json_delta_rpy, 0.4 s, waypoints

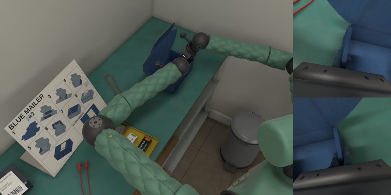R 866 -350 35, 49 17 -86, 33 -94 0, 10. L 790 -143 27, 47 17 -87, 33 -94 0, 9. Base. Camera 35 543 1127, 50 -40 -77, -62 -79 1

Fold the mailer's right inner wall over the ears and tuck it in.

{"right": {"position": {"x": 0.6, "y": -0.3, "z": -19.6}, "rotation": {"roll": 0.0, "pitch": 0.1, "yaw": 0.0}, "grip": 0.07}, "left": {"position": {"x": -0.1, "y": -0.5, "z": -4.4}, "rotation": {"roll": 0.6, "pitch": -1.1, "yaw": -0.1}, "grip": 0.07}, "base": {"forward": -0.1, "left": 0.1, "turn_left": 0.0}}
